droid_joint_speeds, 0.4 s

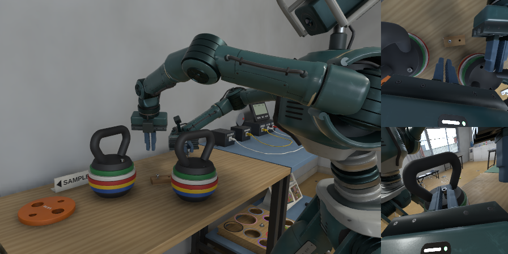R joints 71 53 -104 77 0 83 -121, 413 -168 148, -30 95 2, 95 30 0, 12. L joints 105 -12 -123 52 -45 58 146, 536 -136 159, 4 -30 -95, -99 -11 0, 7. Torso joints 376. Base. Camera 304 751 412, 11 -97 -20, -99 -12 3

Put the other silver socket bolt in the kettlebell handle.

[-0.02, -0.06, 0.01, -0.07, 0.00, 0.01, 0.00, 1.00, 0.00, 0.00, 0.00, 0.00, 0.00, 0.00, 0.00, 0.92, 0.000, 0.000, 0.000, 0.000]
